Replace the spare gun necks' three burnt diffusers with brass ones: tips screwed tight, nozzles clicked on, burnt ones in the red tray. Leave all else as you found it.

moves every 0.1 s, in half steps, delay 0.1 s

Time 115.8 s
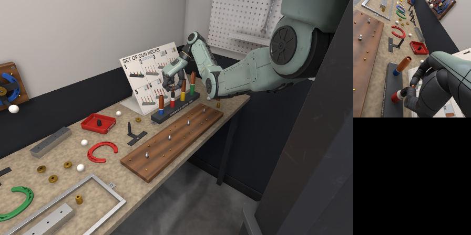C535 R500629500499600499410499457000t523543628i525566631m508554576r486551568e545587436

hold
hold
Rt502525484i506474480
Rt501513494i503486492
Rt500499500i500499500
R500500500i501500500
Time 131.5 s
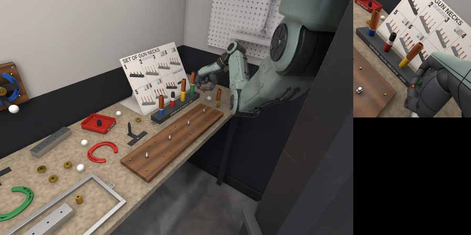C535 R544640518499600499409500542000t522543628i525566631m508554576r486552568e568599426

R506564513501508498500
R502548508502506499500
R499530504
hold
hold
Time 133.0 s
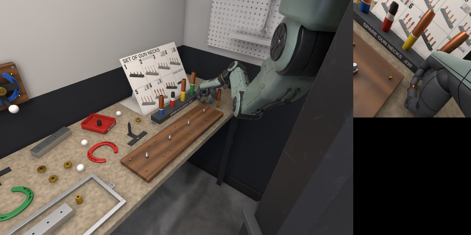C535 R546657521494600501412494547000t522543628i525566631m508554576r486552568e570601425

Rt500501499i500498499
R500502500t501500500i500501500
Rt500499500
Ri500501500
Rt500499500i500501500
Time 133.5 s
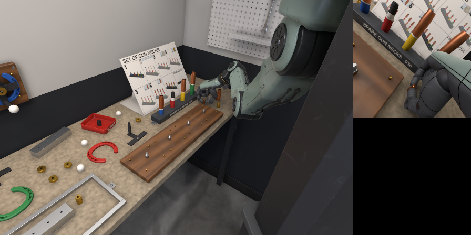C535 R546657521494600501412494547001t522541628i525568631m508554576r486552568e570601425

Rt500497500i499504500
Rt500491502i498510499m500499505r500498504
Rt500490502i498511500m500499507r500499506
Rt500495501i499507500m500500507r500499506
Rt500500499m500500507r500499506
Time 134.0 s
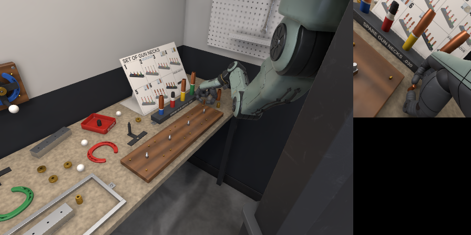C535 R546657521494600501412494547014t522532629i523578630m508553581r486551572e570601425

Rt500502499m500499506r500498505
R500496500m500499505r500498505
R500478500
R498456501m500500502
R496434499499502498500
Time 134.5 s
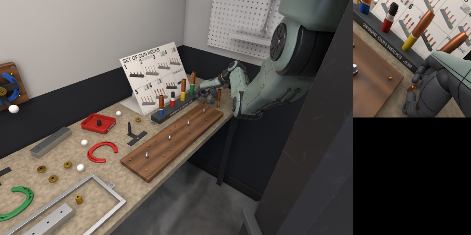C535 R546654521494600502412494547013t522534628i523579631m508552589r486548579e570601425

R491418496
R483408490499502498500
R471406486
R457410479497502497500
R443418475
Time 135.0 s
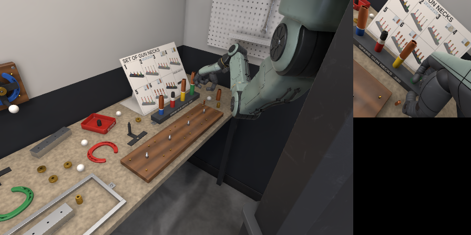C535 R541630518496600502413495549013t522534628i523579631m508552589r486548579e566600425

R430432468
R420448463498500499500
R412468461
R407486458499502498500
R407510458
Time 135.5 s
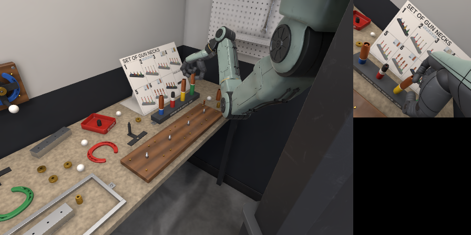C535 R519615508498600501413498550013t522534628i523579631m508552589r486548579e555602423

R414532461
R433552469498500499500
R454564478
R478564490500502500500
R495556497
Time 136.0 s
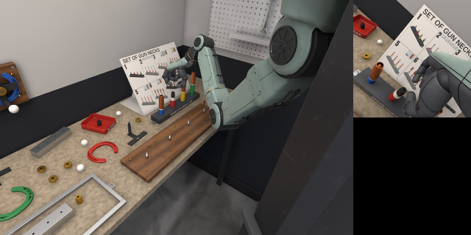C535 R501627500500600500414500551013t522534628i523579631m508552589r486548579e548609413

R502540499
R502526501
R502512501500500500500
hold
hold
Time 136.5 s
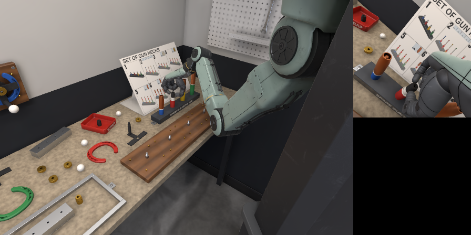C535 R501636500500600500414500551013t522534628i523579631m508552589r486548579e549610411

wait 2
Rt500502500i500498500
Rt500505500i500495500
hold
Ri501495500
Ri501495500
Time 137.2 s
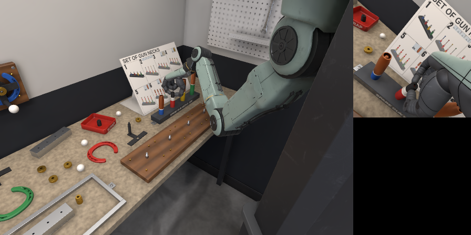C535 R501635500500600500414500551006t522538629i524575631m508552589r486548579e549610411

Rt500497500i500499500
Rt500499499i500498498m500500499r500500499
Rt501502498i500497497m500500496r500500497
R500496500t501504498i501495497r500500496
R500476500m500500496
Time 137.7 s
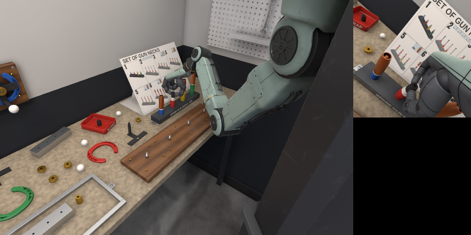C535 R501635500500600500414500551005t522537628i524572629m508552586r486548577e549610411

R495454497500498500500t500505499i501495499m500500496r500500497
R476446488m500500496r500500497
R452450478500496500500m500500496r500500497
R433466469500496500500t501506498i501495498m500500496r500501497
R420484463500496500500i501494498m500500496r500501497
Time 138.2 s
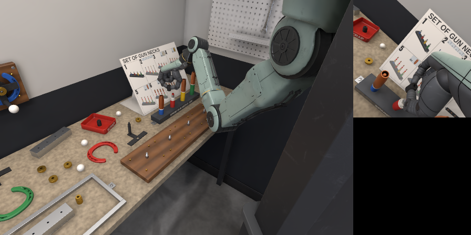C535 R494624497500600500413500549005t522538628i524571630m508552581r486548573e546608414

R416498460500496500500
R414504461500496500500m500501497r500501497
R414510461498494501500
R415514458
R417518457500496500500m500501499r500502499
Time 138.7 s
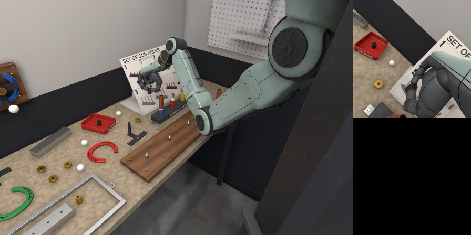C535 R471624485500600499411501545005t522538628i525571631m508553576r486550568e536608410

R417520457501494502500
R417522457501494502500
R419524457501496502500
R419524457501496502500
R419526457500494500500
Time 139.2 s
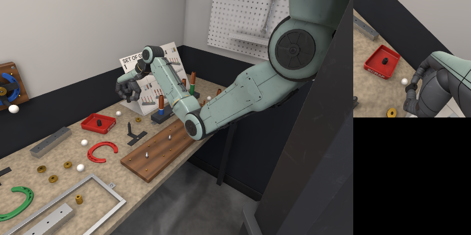C535 R448631473500600500409500542005t522538628i525571631m508554575r486552568e526608404

R417528457500494500500
R417530459501496502500
R417534459501494502500
R422536462501494502500
R432534468501496502500
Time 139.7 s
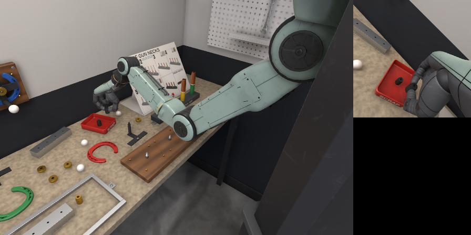C535 R423640461501600499407501536005t522538628i525571631m508554575r486552568e514604399

R443532475501496502500
R458524485
R472514491502498501500
R489506497
R498500501501500502500
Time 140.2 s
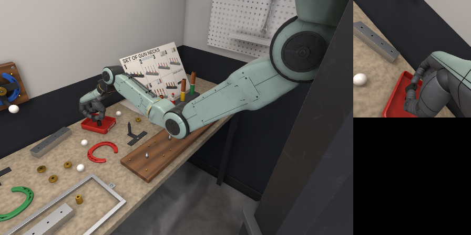C535 R412646456501600500406501534005t522538628i525571631m508554575r486552568e509601398

hold
hold
R498516492
R496534487500498500500
R497542490
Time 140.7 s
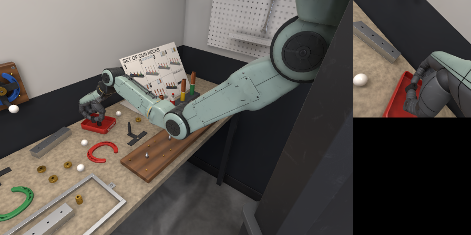C535 R412650455500600500406500533005t522538628i525571631m508554575r486552568e509602397

R499538498
R500530500
R500518500
hold
hold
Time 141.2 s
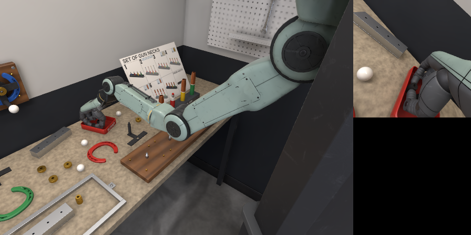C535 R412656455500600500406500533005t522538628i525571631m508554575r486552568e510602397

R502502499t500504499i500496498
Rt500501499i500498499
Rt500499500i500501500
hold
Rt500499500i500501500
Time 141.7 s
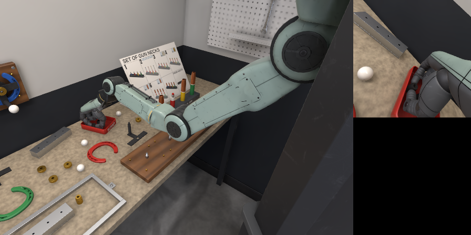C535 R412657455500600500406500533007t522537628i524572631m508554575r486552568e510603397

Rt500499500i500501500
Rt500496500i500503500
Rt500494500i499507500m500499504r500498503
Rt500496500m500498508r500499506
Rt500499501i499504500m500498509r500499506
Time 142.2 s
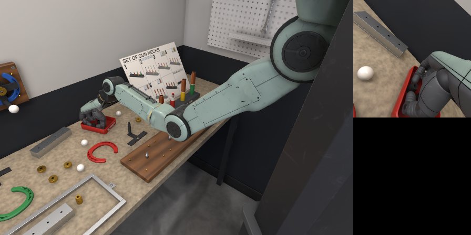C535 R412657455500600500406500533014t522532628i524577631m508553578r486551569e510603397

R500496500t500502501m500499509r500499507
R499484498500502500500t500502500m500500506r500499505
R502468499500506500500r500498505
R523456506500508500500m500501502
R548450515500512500500
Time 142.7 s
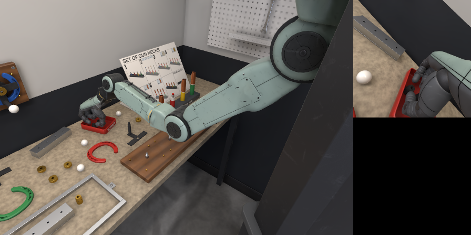C535 R414650455500600500407500536013t522533629i523580631m508552589r486548579e511604396

R571448523500514500500
R587452527499516498500
R594458529499516498500i500499500
R596462530499516498500
R598468530498518499500
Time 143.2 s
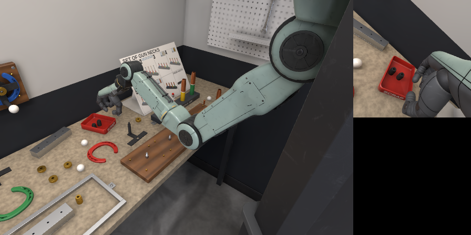C535 R436638462499600501413499550013t522534628i523579631m508553589r486548579e523611395

R598472530498520499500
R599474532499520498500
R599474534499520498500
R599476534499520498500
R600474536499520498500
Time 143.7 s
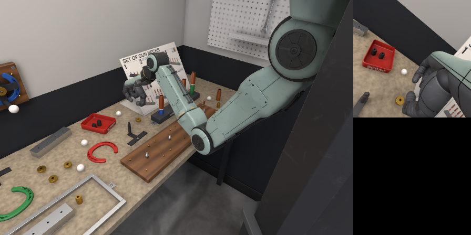C535 R461631470499600500423499564013t522534628i523579631m508553589r486548579e532615395

R599476538499522498500
R597476541499522498500
R595478541499520498500
R593482542499520498500
R591492540499520498500
